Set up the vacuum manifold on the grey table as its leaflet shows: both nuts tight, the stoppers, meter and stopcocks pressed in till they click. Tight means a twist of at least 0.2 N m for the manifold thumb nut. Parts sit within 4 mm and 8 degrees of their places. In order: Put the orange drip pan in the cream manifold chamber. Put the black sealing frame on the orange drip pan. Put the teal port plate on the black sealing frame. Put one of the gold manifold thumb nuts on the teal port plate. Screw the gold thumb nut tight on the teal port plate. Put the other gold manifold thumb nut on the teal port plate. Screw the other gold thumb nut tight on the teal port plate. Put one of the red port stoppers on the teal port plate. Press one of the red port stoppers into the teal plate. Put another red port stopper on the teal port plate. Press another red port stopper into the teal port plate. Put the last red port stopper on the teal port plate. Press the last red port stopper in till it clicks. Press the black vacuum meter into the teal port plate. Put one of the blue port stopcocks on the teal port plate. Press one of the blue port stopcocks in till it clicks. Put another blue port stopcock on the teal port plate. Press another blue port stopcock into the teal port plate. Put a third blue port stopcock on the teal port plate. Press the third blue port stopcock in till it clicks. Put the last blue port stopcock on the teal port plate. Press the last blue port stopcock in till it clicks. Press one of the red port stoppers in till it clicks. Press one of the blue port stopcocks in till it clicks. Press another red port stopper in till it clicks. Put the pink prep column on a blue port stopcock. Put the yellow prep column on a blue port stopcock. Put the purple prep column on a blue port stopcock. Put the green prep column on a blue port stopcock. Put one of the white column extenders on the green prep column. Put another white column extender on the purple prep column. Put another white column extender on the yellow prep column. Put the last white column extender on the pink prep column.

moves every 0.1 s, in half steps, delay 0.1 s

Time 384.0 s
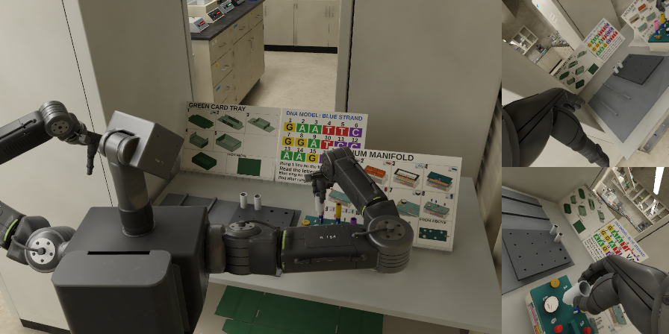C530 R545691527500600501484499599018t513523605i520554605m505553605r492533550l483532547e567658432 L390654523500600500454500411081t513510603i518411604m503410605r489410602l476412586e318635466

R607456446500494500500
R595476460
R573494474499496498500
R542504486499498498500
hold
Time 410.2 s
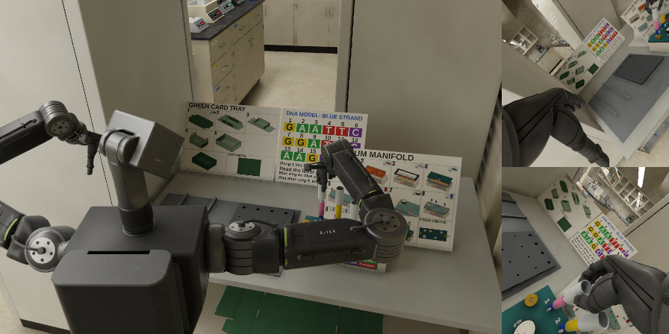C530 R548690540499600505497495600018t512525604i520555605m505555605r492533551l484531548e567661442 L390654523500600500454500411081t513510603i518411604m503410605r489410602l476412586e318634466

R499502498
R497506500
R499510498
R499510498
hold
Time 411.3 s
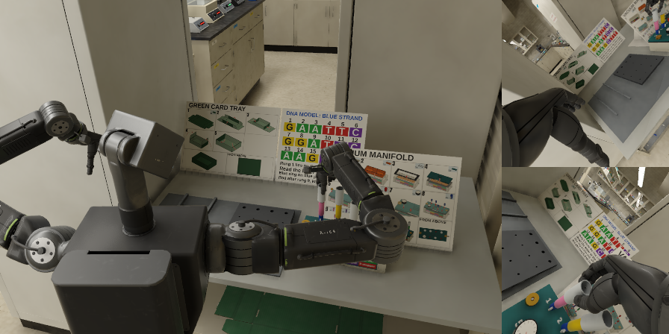C530 R548692540499600505497495600018t512525604i520555605m505555605r492533551l484531548e567661442 L390654523500600500454500411081t513510603i518411604m503410605r489410602l476412586e318634466

R499500498t500499500i500501500m500501500l500500499
R499496498t500499500i500502500m500502500l500500499
Rt500499500i500503500m500503500
R499492498t500498500i500503500m500503500
R499472498t500492500i500508500m500508500r500500502l500501501
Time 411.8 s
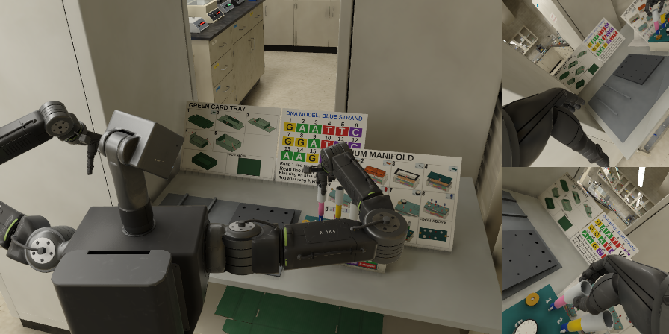C530 R548692540499600505497495600022t512522605i520558605m505557605r492533551l483531548e567661442 L390654523500600500454500411081t513510603i518411604m503410605r489410602l476412586e318634466

R490448500t500486500i500513500m500513500l500501502
R462434508497500500500i500510500l500501502
R429434518m500506500r499500502l500501501
R400442526494500499500
R392454529493500498500r500500502e480492591 Le499500498
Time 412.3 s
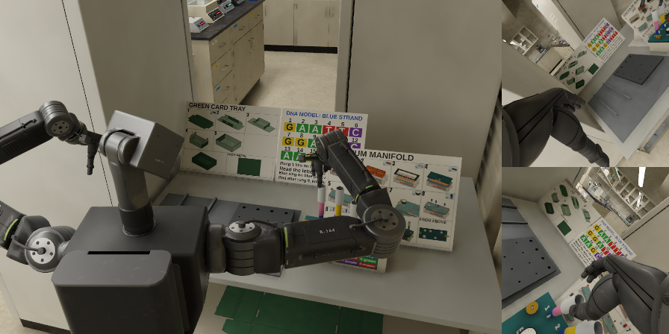C530 R543682542499600504497496600048t512509605i520570605m505570605r492533553l483532550e567661448 L390654523500600500454500411081t513510603i518411604m503410605r489410602l476412586e318634466

R406482524e480488571
R432510515496500498500e484488549
R462518506r500500501
hold
hold
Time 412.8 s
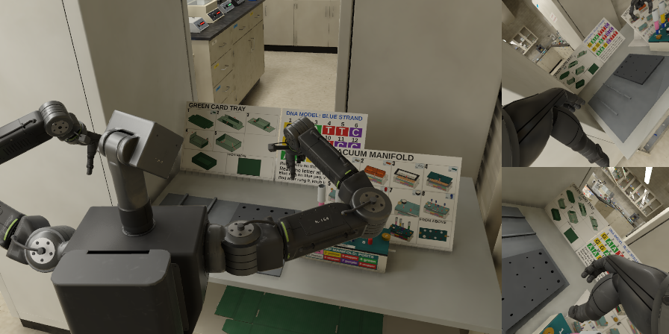C530 R524679547501600500497500600050t512508605i520570605m505570605r492533555l482532550e563659462 L390654524500600500454500411081t513510603i518411604m503410605r489410602l476412586e318634466

hold
hold
hold
hold
hold
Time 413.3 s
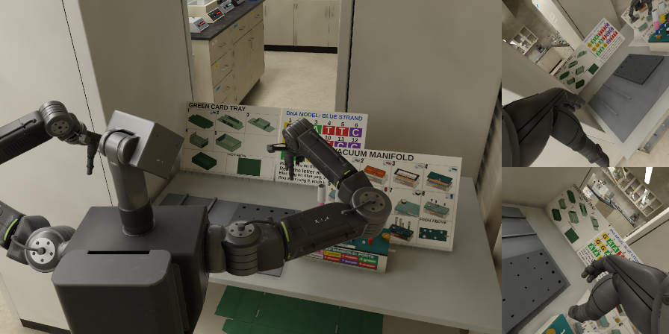C530 R524680547500600500497500600050t512508605i520570605m505570605r492533555l482532550e563660462 L390654523500600500454500411081t513510603i518411604m503410605r489410602l476412586e318634466

hold
hold
hold
hold
hold
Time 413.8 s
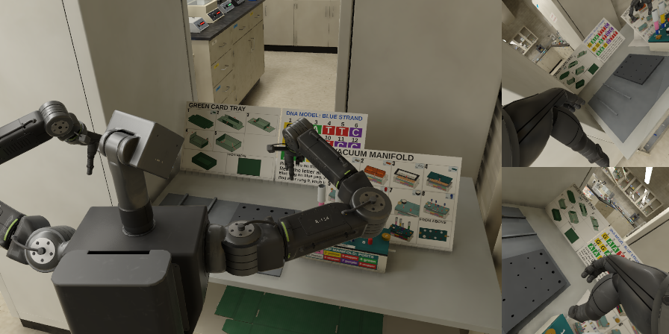C530 R524680547500600500497500600050t512508605i520570605m505570605r492533555l482532550e563660462 L390654523500600500454500411081t513510603i518411604m503410605r489410602l476412586e318634466

done
